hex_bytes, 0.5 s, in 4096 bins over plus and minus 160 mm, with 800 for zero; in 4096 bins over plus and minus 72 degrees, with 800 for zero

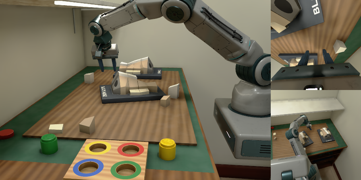R -125 247 1125, 8 89 46, -100 6 7, 46. Base. Camera 334, 0 30 95, 100 0 0

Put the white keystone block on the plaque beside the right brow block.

674C9689B8406728E3940800800800
